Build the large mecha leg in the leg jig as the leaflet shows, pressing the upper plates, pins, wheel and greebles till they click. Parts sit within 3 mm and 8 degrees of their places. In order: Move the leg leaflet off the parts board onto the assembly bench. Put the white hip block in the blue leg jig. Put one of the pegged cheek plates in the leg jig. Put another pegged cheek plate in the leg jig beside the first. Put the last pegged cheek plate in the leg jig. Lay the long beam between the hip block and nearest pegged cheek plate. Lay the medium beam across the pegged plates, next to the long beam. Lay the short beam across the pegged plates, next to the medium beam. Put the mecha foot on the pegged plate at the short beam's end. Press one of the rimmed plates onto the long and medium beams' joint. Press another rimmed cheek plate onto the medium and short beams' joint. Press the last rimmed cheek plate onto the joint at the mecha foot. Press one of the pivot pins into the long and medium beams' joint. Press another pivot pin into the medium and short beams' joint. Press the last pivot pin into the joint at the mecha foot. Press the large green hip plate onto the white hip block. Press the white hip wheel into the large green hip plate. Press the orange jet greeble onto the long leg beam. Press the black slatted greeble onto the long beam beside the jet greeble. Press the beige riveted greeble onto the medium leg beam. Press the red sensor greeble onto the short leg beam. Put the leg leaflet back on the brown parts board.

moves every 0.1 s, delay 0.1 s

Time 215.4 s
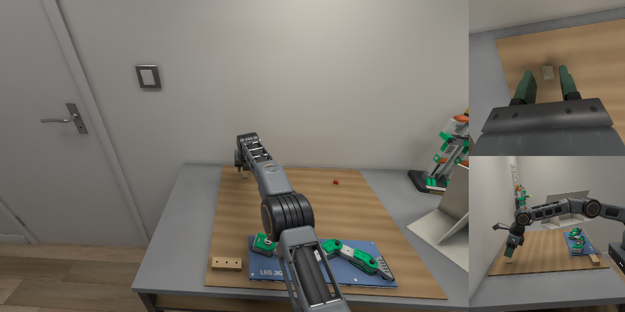C535 R513647431499590543600501501042e532599327

R500505500
hold
hold
hold
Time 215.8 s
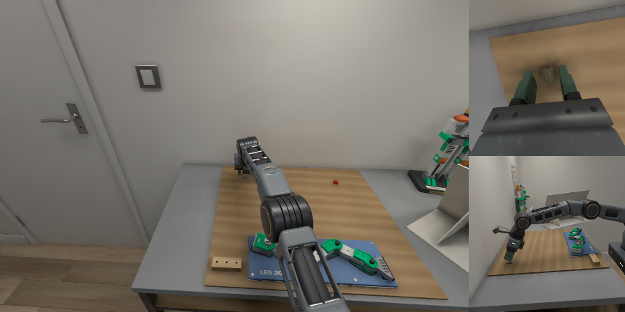C535 R513650431499590543600501501042e532601327

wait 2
R500505501
R500511503
R500513502
R500511501
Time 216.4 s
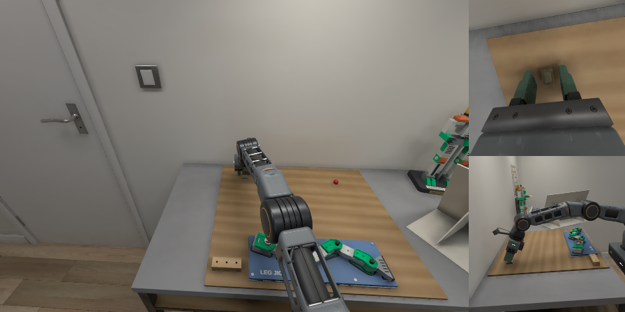C535 R513653432499590543600501501042e532603328

hold
R500502500
R500500500
R500500500500500500460
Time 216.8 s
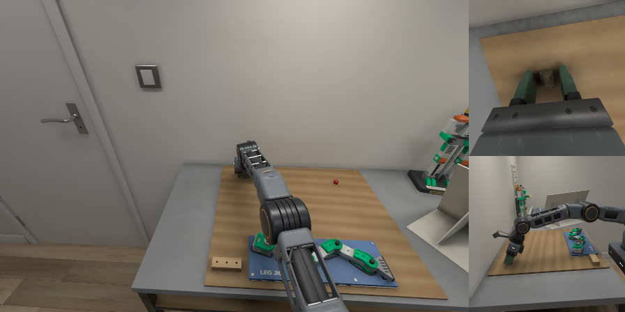C535 R513656432499590543600501501042e532604328

R500500500500500500460
R500500500500500500460
hold
R500500500500500500463
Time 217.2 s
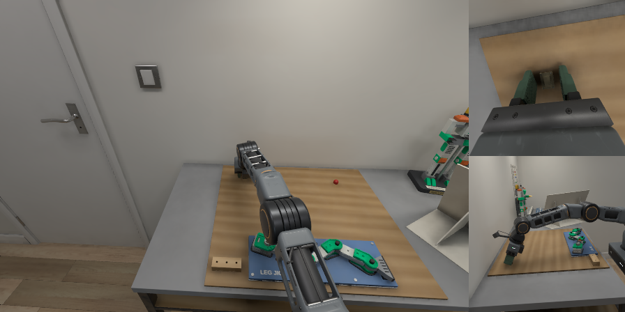C535 R512656432499590543600501501037e531604328

hold
hold
hold
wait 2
R500490499
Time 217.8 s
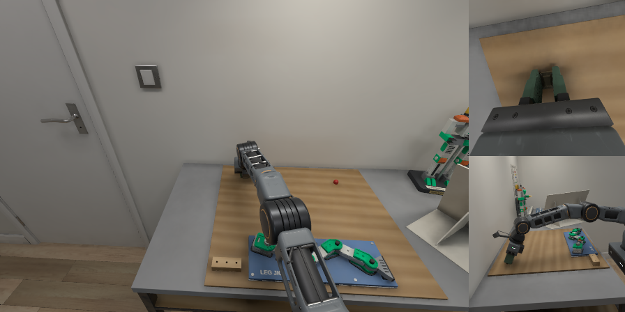C535 R512656432499590543600501501021e531604328

R501477497
R502461494
R505454489499502500500
R510465479498506500500
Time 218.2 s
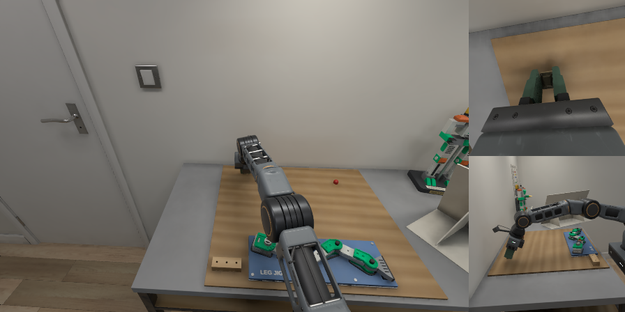C535 R513646431499590543600501501021e532598327

R515484470498509500500
R518494465498510501500
R522497458497513501500
R526499451497516500500
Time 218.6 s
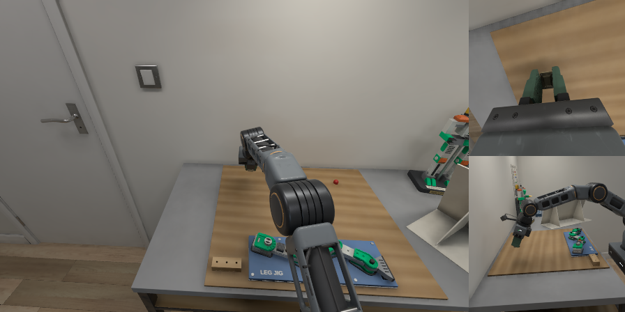C535 R519636419503591541599501489021e535578317

R528501446497517500500
R528501445497517500500
R529501445498517500500
R529501446498518499500
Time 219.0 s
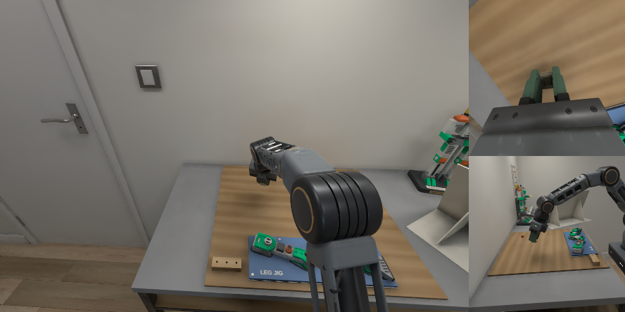C535 R531636396512592536594501465021e539561300

R528501446498518499500
R528501446499517499500
R528501447500517499500
R528501447500518499500
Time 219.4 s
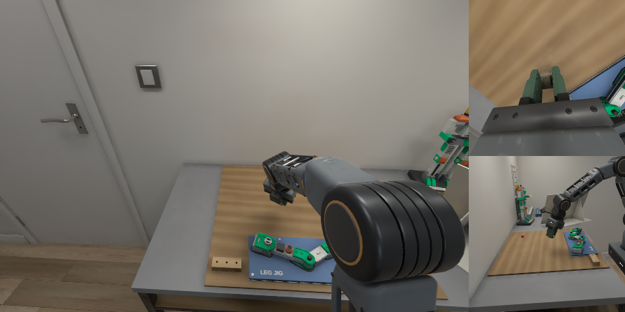C535 R544636373522593531581500442021e543551283

R528501447500518498500
R528500447500517498500
R525501453501515498500
R522503460501513498500
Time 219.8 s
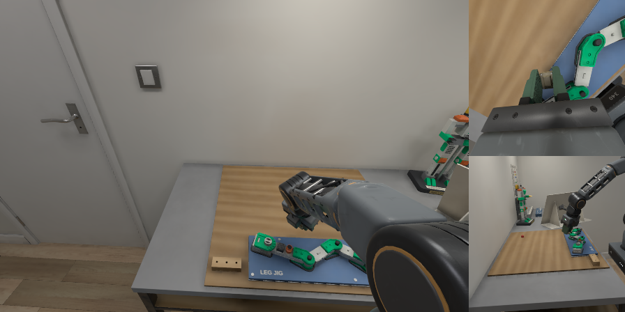C535 R556637349531592525563500422021e546546265

R517508470500510498500
R511512479500507498500
R506511490500504499500
R502506497
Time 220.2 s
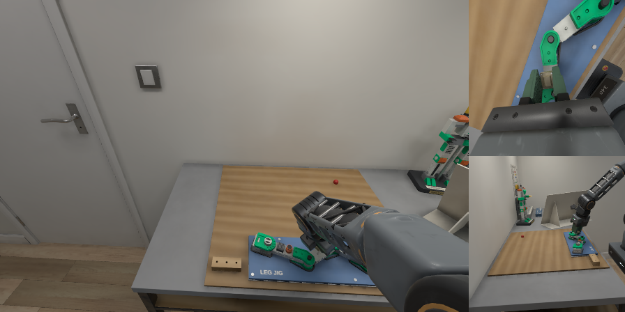C535 R564640335537590521551500414021e547546256

R500503500
R500501500
hold
hold
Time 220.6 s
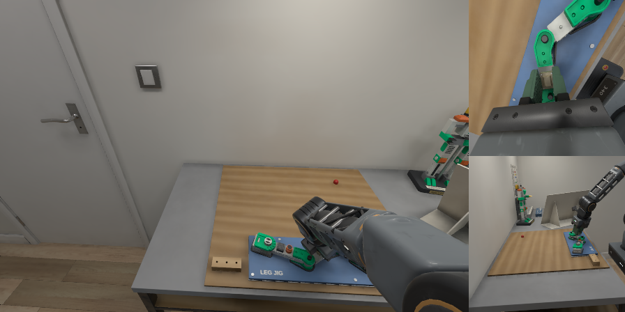C535 R565642334538590521549500413021e547546256

hold
R500503501
R500506502
R500507501
R500507500
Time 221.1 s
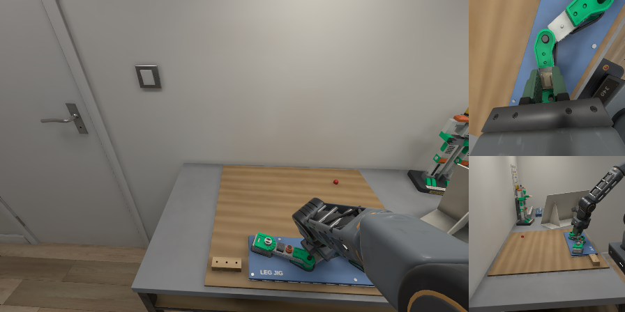C535 R565644335538590521549499413021e547546258

R500506500501500500500
R500504500
R500502500
R500501500
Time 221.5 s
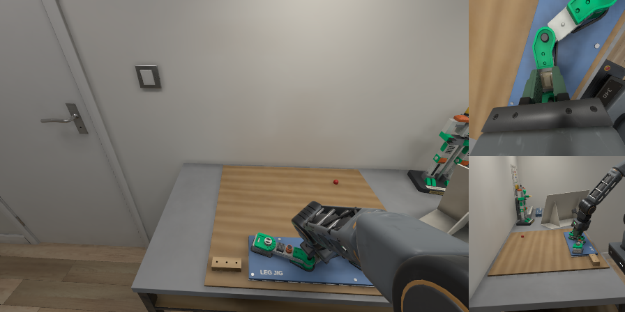C535 R565646335538590522549500413021e547546260

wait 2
R500505500
R500509500
hold
R500509500
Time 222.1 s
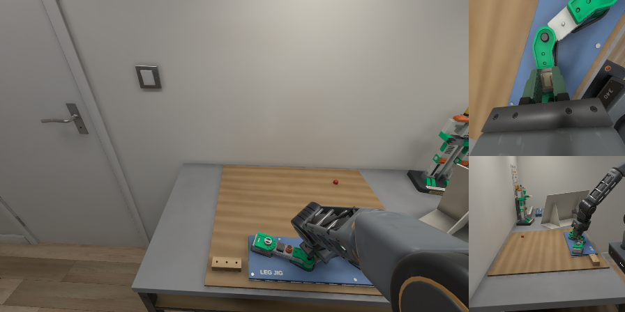C535 R565646335538590522549500413021e547546261

hold
R500508500
R500506500
R501504500
R501501500
R501499500
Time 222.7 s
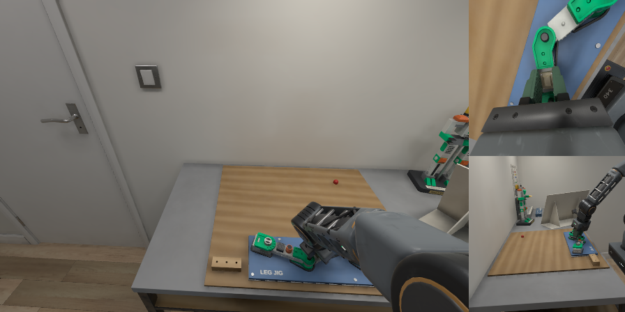C535 R565646335537590522549500413021e547546260

R500498500
R500498500
R500498500
hold
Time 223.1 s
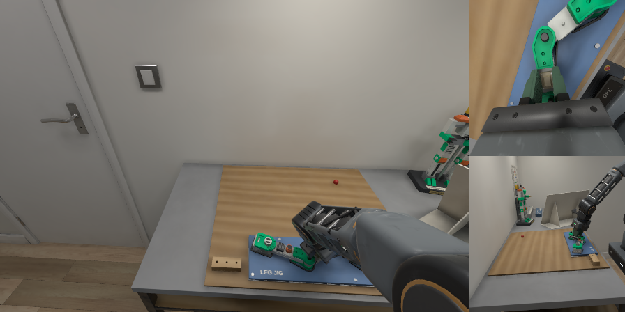C535 R565646335537590521549500413021e547546260

hold
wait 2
R500501500
R500502500500500500513
hold
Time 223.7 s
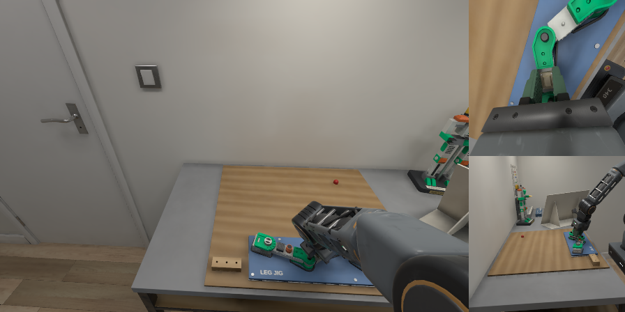C535 R565646335537590522549500413021e547546260

hold
hold
hold
hold
